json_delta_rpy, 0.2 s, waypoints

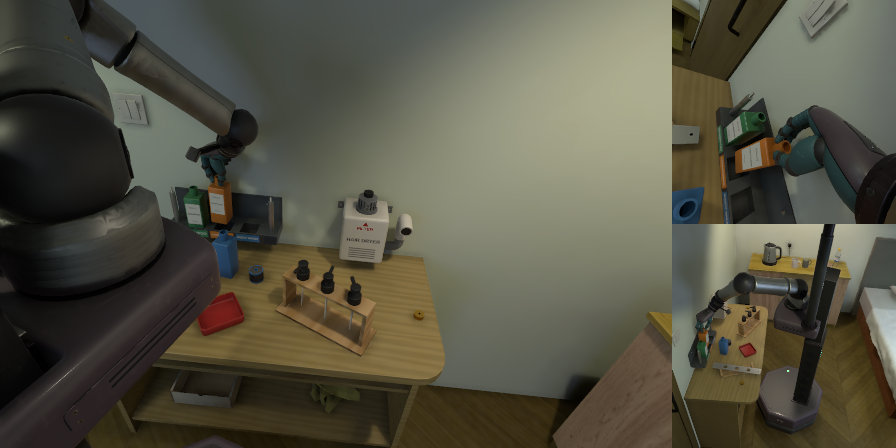R 557 234 236, 21 11 -97, 36 92 18, 12, tips 16 34 124, 24 58 125, 6 64 125, -10 43 56, -22 42 51. Base. Camera -127 -327 676, 79 25 -55, 35 -93 8

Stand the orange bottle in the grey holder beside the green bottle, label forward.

{"arm": {"position": {"x": 1.5, "y": -0.1, "z": -1.3}, "rotation": {"roll": 0.1, "pitch": -0.1, "yaw": 0.1}, "grip": 0.00, "thumb": {"thumb_x": 2.0, "thumb_y": 23.2, "thumb_z": -9.2}, "index": {"index_x": -1.8, "index_y": -10.1, "index_z": -3.8}, "middle": {"middle_x": -0.6, "middle_y": -11.7, "middle_z": -5.1}, "ring": {"ring_x": -0.1, "ring_y": 0.3, "ring_z": -0.2}, "little": {"little_x": 0.4, "little_y": 0.0, "little_z": 0.0}}}
